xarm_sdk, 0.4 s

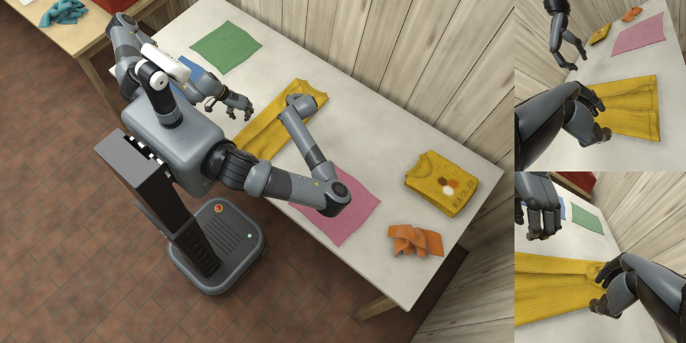R 500 -84 964, 1 1 -100, 62 78 2, 32, tips 17 23 123, 26 71 125, 6 71 124, -15 71 121. L 370 87 926, 0 0 -100, -64 77 0, 32, tips 17 -22 124, 26 -71 124, 6 -71 124, -15 -71 121. Base. Camera -203 -606 2230, 30 32 -90, 67 -74 -4
right.set_servo_cartesian([500.2, -83.9, 964.4, 179.1, 0.2, 141.3])
right.set_gripper_position(280)
right.move_thumb(16.9, 22.7, 123.4)
right.move_index(25.7, 71.0, 124.6)
right.move_middle(5.6, 70.7, 124.5)
right.move_ring(-14.7, 71.0, 121.4)
left.set_servo_cartesian([370.4, 87.5, 925.6, 179.8, 0.1, -140.0])
left.set_gripper_position(286)
left.move_thumb(17.3, -22.3, 123.6)
left.move_index(25.7, -71.0, 124.2)
left.move_middle(5.6, -71.2, 124.2)
left.move_ring(-14.7, -70.6, 121.3)
base.move(0.0, 0.0, 0.0)

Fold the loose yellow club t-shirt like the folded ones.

right.set_servo_cartesian([424.9, -85.9, 926.8, 179.3, -0.2, 127.2])
right.set_gripper_position(283)
right.move_thumb(17.0, 22.8, 123.4)
right.move_index(26.2, 71.7, 124.8)
right.move_middle(5.6, 70.6, 124.4)
right.move_ring(-15.2, 71.2, 121.4)
left.set_servo_cartesian([346.1, 81.1, 901.1, 179.5, 0.2, -126.0])
left.move_thumb(17.2, -22.4, 123.6)
left.move_index(26.2, -71.2, 124.3)
left.move_middle(5.6, -71.3, 124.3)
left.move_ring(-14.6, -70.6, 121.3)
